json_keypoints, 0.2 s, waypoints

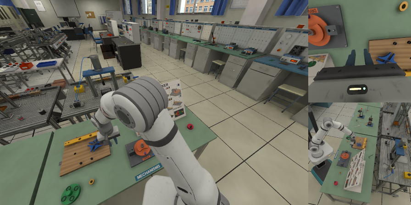R 295 457 101, -3 -2 -100, -55 83 0, 25. Base. Camera 8 161 715, 75 10 -65, 13 -99 0
{"arm": {"points": [298.2, 460.1, 221.1, 307.3, 438.4, 101.3, 282.4, 475.9, 101.1]}, "base": [0.0, 0.0, 0.000]}

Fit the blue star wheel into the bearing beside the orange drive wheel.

{"arm": {"points": [299.8, 514.1, 224.1, 310.8, 494.8, 104.0, 285.5, 532.0, 104.1]}}
